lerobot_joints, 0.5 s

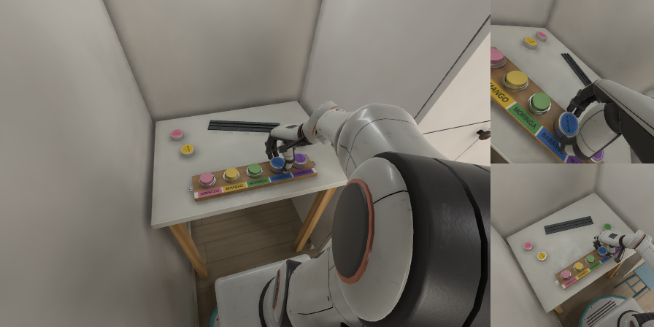R joints 28 -11 133 31 41 -78, 484 -114 57, 0 1 -100, 99 17 0, 59, tips 22 27 177, 34 107 178, 9 106 178, -14 61 79, -31 59 72. Torso joints 417. Camera 17 136 622, 65 -17 -74, -25 -97 0
{"j1.pos": 28.3, "j2.pos": -11.5, "j3.pos": 133.3, "j4.pos": 30.6, "j5.pos": 40.6, "j6.pos": -77.8, "grip.pos": 43, "thumb_x.pos": 21.9, "thumb_y.pos": 26.6, "thumb_z.pos": 176.8, "index_x.pos": 33.9, "index_y.pos": 107.0, "index_z.pos": 178.3, "middle_x.pos": 9.0, "middle_y.pos": 105.8, "middle_z.pos": 177.9, "ring_x.pos": -14.3, "ring_y.pos": 60.9, "ring_z.pos": 79.4, "little_x.pos": -31.1, "little_y.pos": 59.0, "little_z.pos": 72.3, "t1.pos": 416.8}

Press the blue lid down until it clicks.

{"j1.pos": 28.2, "j2.pos": -12.6, "j3.pos": 131.9, "j4.pos": 27.8, "j5.pos": 42.8, "j6.pos": -75.6, "grip.pos": 30, "thumb_x.pos": 21.8, "thumb_y.pos": 37.8, "thumb_z.pos": 176.8, "index_x.pos": 33.9, "index_y.pos": 96.0, "index_z.pos": 178.3, "middle_x.pos": 9.0, "middle_y.pos": 94.9, "middle_z.pos": 177.9, "ring_x.pos": -14.3, "ring_y.pos": 57.3, "ring_z.pos": 93.4, "little_x.pos": -30.0, "little_y.pos": 55.4, "little_z.pos": 85.1, "t1.pos": 416.9}
